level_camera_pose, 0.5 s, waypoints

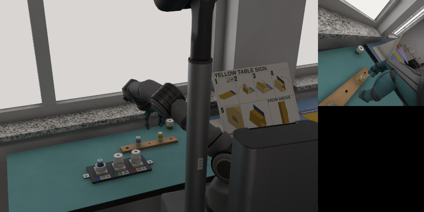R -24 695 1385, 0 100 -1, 83 1 55, 46, tips 12 9 104, 20 68 105, 5 69 105. Base. Camera 792, 0 40 92, 100 1 0
R494674596500600499583501555046t500500500i500500500m500500500 B500500500

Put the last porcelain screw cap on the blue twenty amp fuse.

R511678636500600499526501596046i500501500
